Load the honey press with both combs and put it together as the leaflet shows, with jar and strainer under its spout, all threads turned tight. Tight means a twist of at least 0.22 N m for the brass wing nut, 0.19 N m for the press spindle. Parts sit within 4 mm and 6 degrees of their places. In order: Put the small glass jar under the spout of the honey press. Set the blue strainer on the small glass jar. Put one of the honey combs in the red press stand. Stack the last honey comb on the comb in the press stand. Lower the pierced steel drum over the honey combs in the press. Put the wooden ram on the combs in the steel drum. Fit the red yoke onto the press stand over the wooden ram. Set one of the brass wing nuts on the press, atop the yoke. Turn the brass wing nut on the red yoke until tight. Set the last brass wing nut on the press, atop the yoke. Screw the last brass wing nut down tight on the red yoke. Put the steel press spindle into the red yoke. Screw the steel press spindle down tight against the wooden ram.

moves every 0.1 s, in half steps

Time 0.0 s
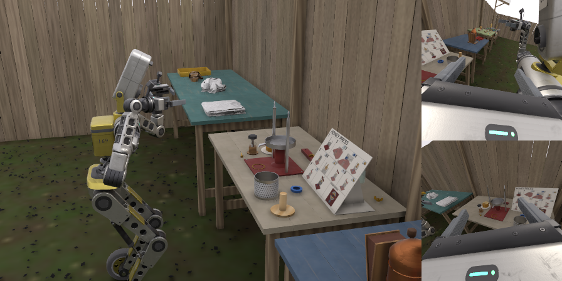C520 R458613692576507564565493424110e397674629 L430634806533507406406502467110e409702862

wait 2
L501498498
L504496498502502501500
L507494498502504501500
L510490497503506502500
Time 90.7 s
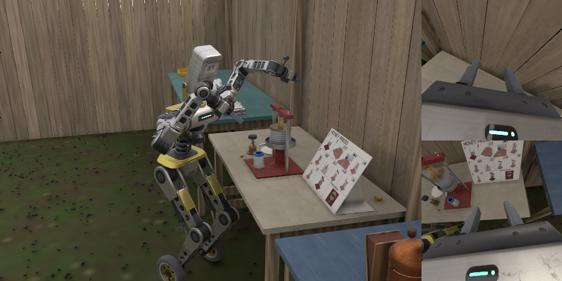C520 R523635682572566521528500404052e439656675 L625628840579548539544500410055e546613880

B500500431
L501498498500502500500 B500500427
B500500425
L500500500 B500500423
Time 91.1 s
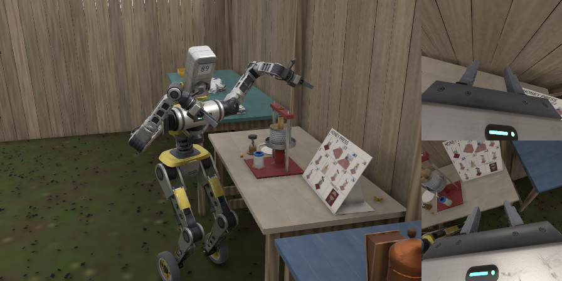C520 R495635673575566504506500400052e412656684 L631628803586548520522500403055e562613861

B500500423
B500500426
B500500430
R500500500 B500500435
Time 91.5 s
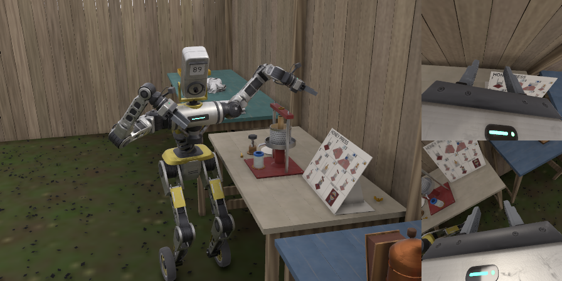C520 R466635669574566487483500401052e388656699 L628628766588548500499500400055e574613837

B500500441
B500500449
B500500458
L500500503 B500500468
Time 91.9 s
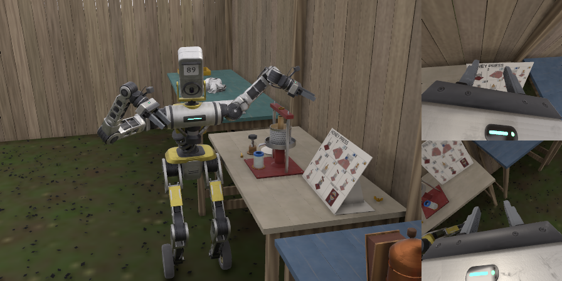C520 R445635671571566475467500405052e373656714 L620628740587548485483500401055e579613819

R503500500 B500500479
B500500490
R503500500 L503502502500498500500 B503500498
B511500501
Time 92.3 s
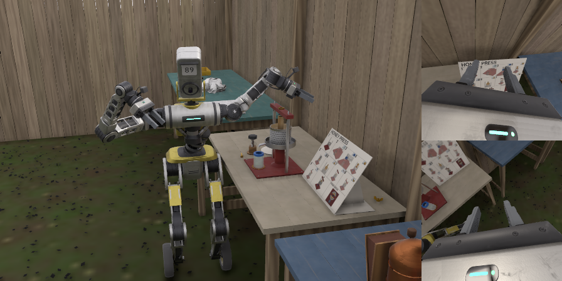C520 R440635672570566473464500407052e370656717 L618628735586548482480500402055e580614815

B522500501
B533500500
B542500500
L500500497 B550500500
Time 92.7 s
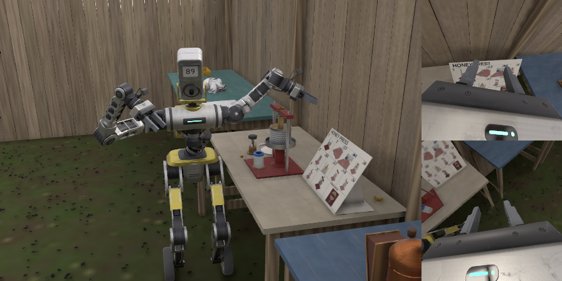C520 R443635659570566473464500407052e372656704 L620628722586547483480500402055e582614802

B556500500
B561500500
B564500500
B565500500
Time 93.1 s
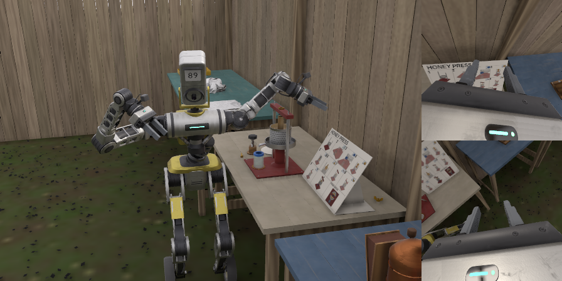C520 R447635632570566473464500407052e376656677 L624628695586548483480500402055e586613775

B565500500
B564500500
B560500500
B555500500
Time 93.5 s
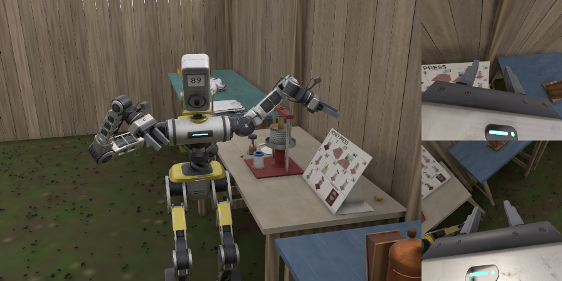C520 R451635604570566473464500407052e380656649 L629628667586548483480500402055e590613747

B548500500
B540500500
B531500500
B522500500
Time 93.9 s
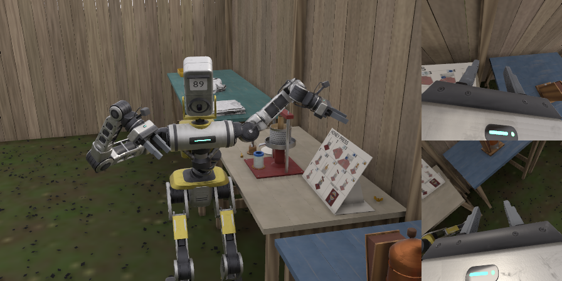C520 R454635586570566473464500407052e383656631 L631628649586548483480500402055e593613729

B511500500
hold
B500500500
B502500500
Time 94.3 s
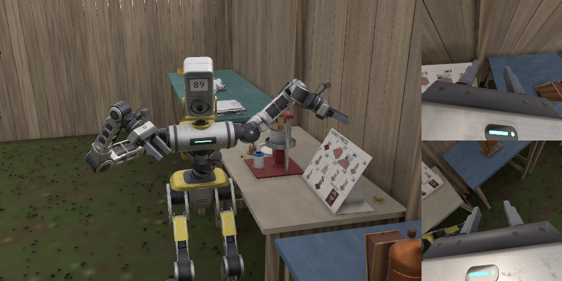C520 R454635583570566473464500407052e383656628 L632628646586547483480500402055e594613726

B503500500
B504500500
B505500500
B506500500
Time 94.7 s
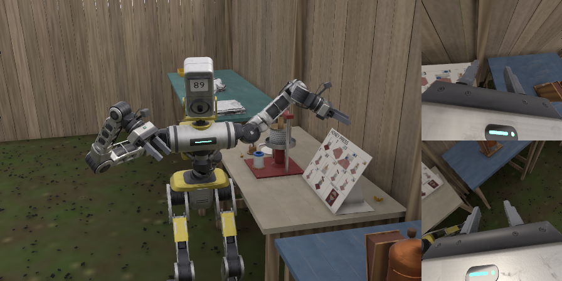C520 R455635582570566473464500407052e384656627 L632628645586547483480500402055e594613725

B506500500
B507500500
B508500500
B508500500
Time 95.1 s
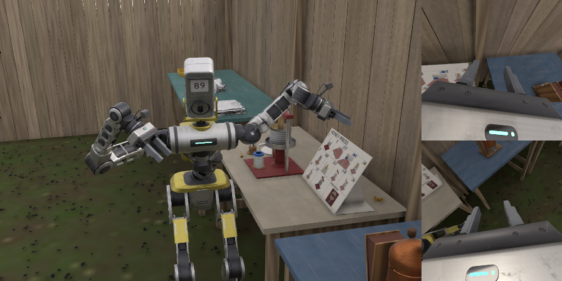C520 R455635578570566473464500407052e384656623 L633628641586548483480500402055e594613722

B509500500
B509500500
B510500500
B510500500
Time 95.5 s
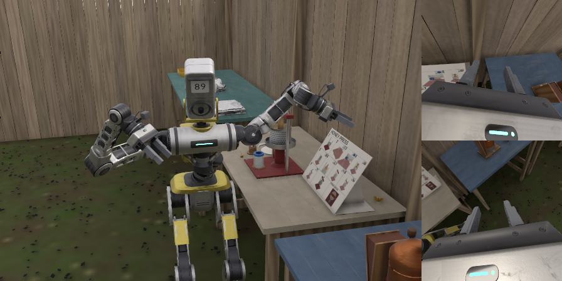C520 R456635574570566473464500407052e385656619 L633628637586548483480500402055e595613718

B510500500
B510500500
B510500500
B511500500
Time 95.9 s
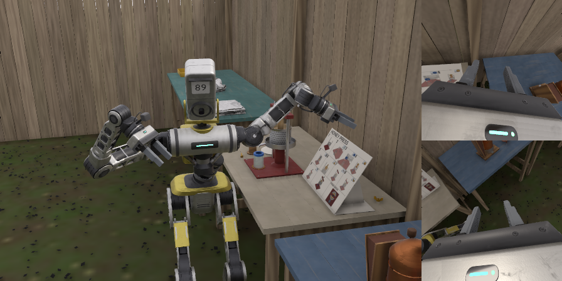C520 R456635570570566473464500407052e385656615 L634628633586548483480500402055e596613713

B511500500
B510500500
B510500500
B510500500
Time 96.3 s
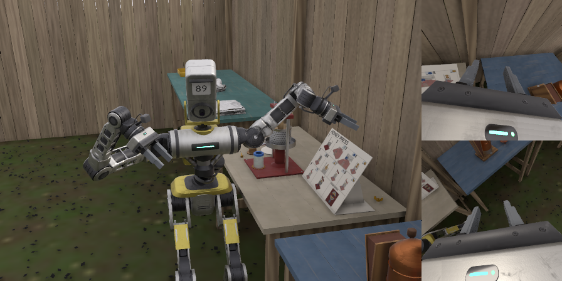C520 R457635565570566473464500407052e386656610 L635628628586548483480500402055e596613709

B510500500
B509500500
B508500500
B508500500
